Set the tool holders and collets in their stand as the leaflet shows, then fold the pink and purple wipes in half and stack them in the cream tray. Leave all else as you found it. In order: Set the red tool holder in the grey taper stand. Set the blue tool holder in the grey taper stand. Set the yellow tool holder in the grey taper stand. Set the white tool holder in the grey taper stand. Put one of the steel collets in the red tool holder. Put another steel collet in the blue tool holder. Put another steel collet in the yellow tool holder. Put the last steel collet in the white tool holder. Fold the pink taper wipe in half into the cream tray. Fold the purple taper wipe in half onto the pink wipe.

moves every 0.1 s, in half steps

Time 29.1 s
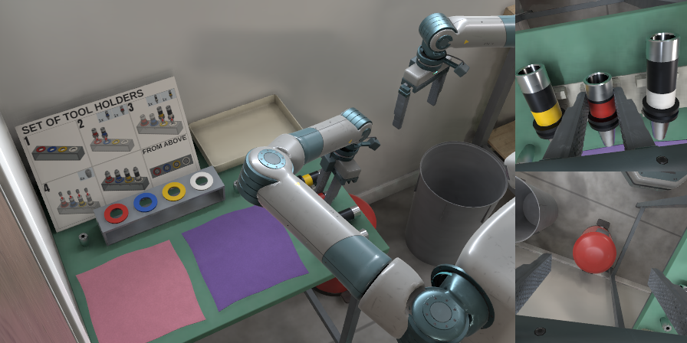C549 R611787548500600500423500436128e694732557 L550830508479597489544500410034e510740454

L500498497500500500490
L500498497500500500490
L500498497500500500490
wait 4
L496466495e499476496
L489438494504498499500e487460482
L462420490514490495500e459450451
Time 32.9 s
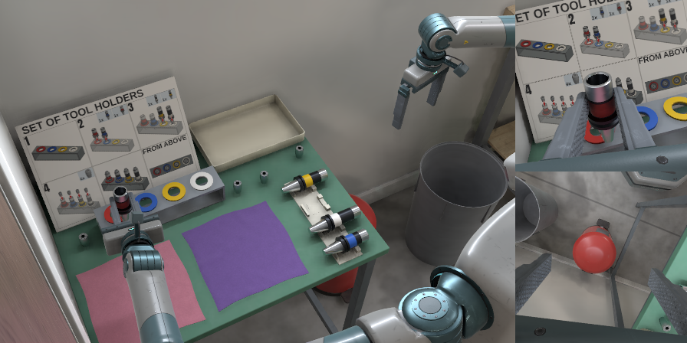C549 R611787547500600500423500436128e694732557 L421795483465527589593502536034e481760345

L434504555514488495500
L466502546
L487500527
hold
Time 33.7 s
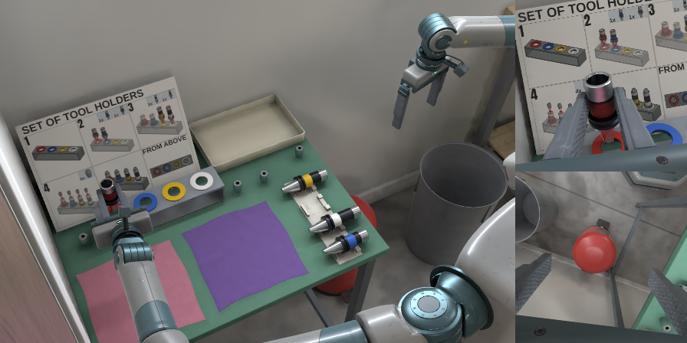C549 R611787547500600500423500436128e694732557 L414796490462525589592500540034e479764355

L506494500
L508494501
L510494502
L508494503
hold
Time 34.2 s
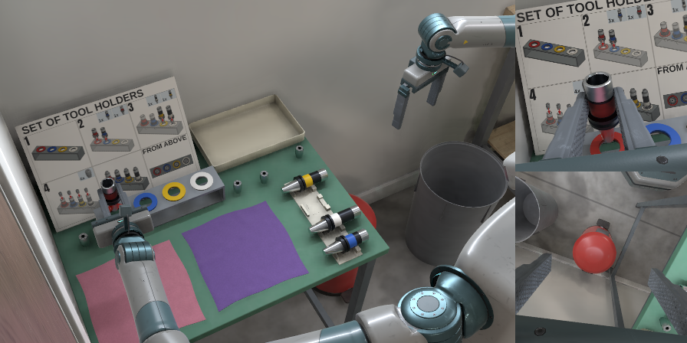C549 R611787547500600500423500436128e694732557 L415796490462525589592500540034e479765355

hold
hold
L504496499
L506516498503500503500
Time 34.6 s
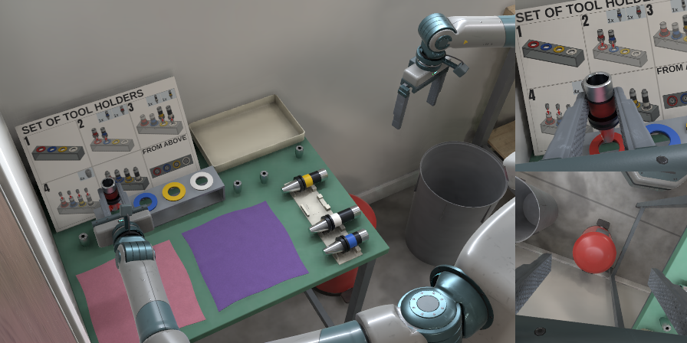C549 R611787547500600500423500436128e694732557 L415796490462525589592500540034e479765355

L506536498
L506556495
L503564495
L503580495
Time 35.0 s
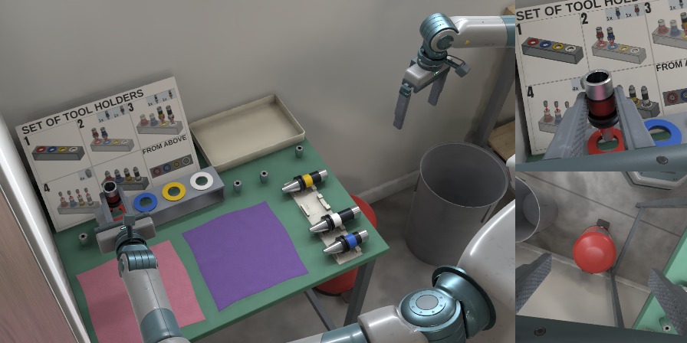C549 R611787547500600500423500436128e694732557 L415800490461519590592500539034e480771355

L502584499
L501580502
hold
hold
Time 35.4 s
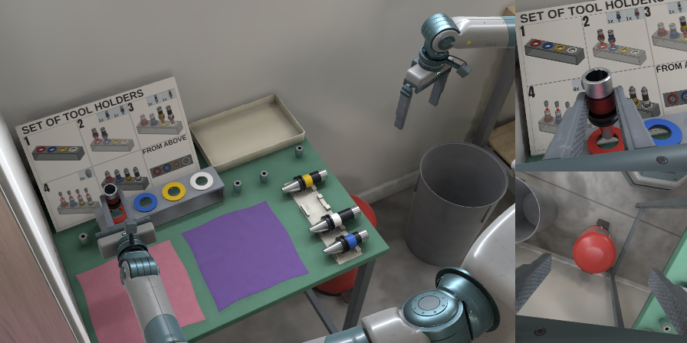C549 R612787547500600500423500436128e694733557 L415800489461514591592499539033e481775355

hold
L501568507
L499558508
L499556508
hold
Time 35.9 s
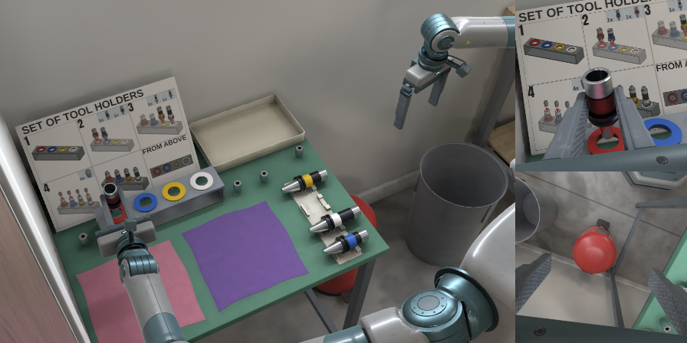C549 R612787547500600500423500436128e694733557 L415800489461516591592500539033e481774355

hold
hold
L500534506
L501512504
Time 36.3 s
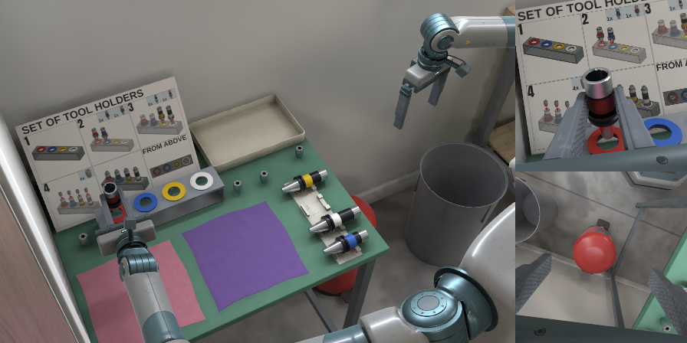C549 R611787547500600500423500436128e694733557 L415800489461518591592500539033e481773355

L501490504e490458504
L503474503489500496500e488448505
L504470502490500495500
L506470500492500497500
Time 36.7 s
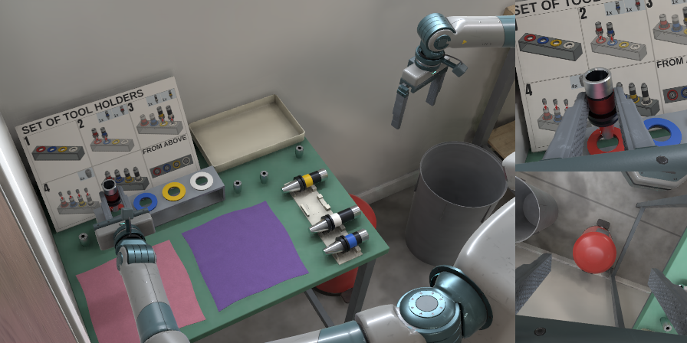C549 R610787548500600500423500436128e694733557 L415799491462525589592500539033e479766356

L506480498489500496500
L506490498489500496500
L503496500492500497500
L503498500
